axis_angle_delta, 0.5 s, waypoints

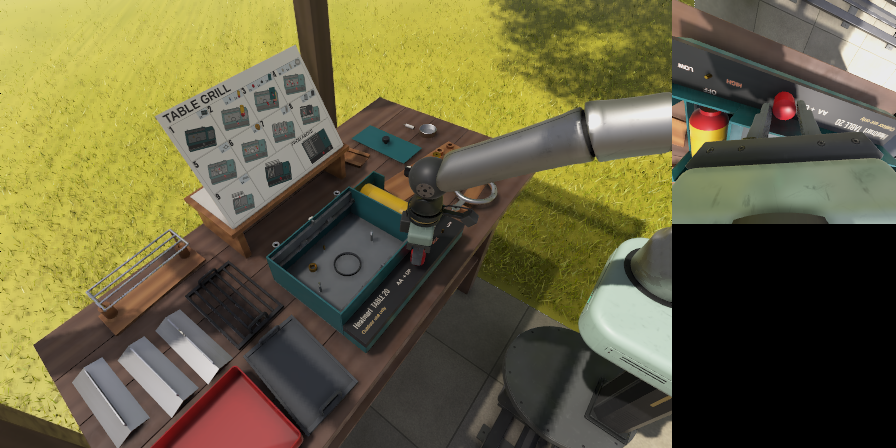R 484 314 107, 0 0 -100, -43 90 0, 37. Base. Camera 259 778 775, 48 -46 -75, -74 -66 -7

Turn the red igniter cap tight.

position: 0.0 0.0 0.0; rotation: -0.01 0.00 1.00 42.1
base: 0.0 0.0 0.0
